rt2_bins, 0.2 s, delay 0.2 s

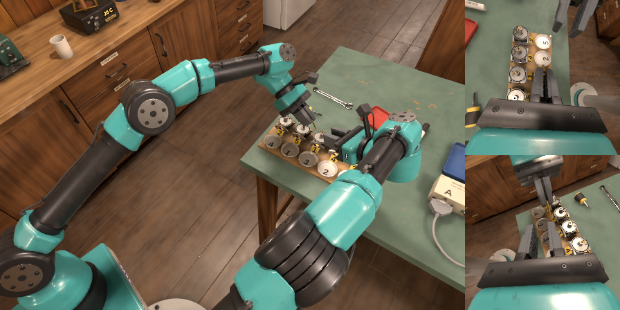R 803 -69 1034, 4 92 -38, 100 -5 -2, 21. L 820 30 1014, 7 -79 -61, -99 -11 3, 4. Camera 293 -331 1692, 33 50 -80, 75 -65 -9

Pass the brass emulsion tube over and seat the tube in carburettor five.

0 121 122 128 103 132 120 40 133 136 122 150 134 145 255
